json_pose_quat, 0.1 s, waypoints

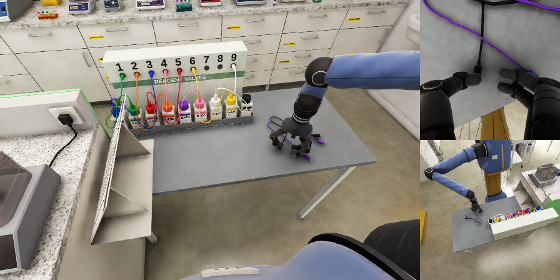R 554 -476 821, 0 0 -100, -66 -75 1, 30, tips 0 -27 158, 15 25 160, -15 25 160. Base. Camera 129 -28 1509, 62 -16 -77, -25 -97 0
{"arm": {"position": [0.554, -0.476, 0.821], "rotation": [0.003, 0.937, -0.350, -0.001], "gripper": 0.030, "thumb": [0.000, -0.027, 0.158], "index": [0.015, 0.025, 0.160], "middle": [-0.015, 0.025, 0.160]}, "base": [0.000, 0.000, 0.000]}

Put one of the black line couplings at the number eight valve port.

{"arm": {"position": [0.554, -0.476, 0.817], "rotation": [0.002, 0.936, -0.351, -0.001], "gripper": 0.029, "thumb": [0.000, -0.027, 0.159]}}
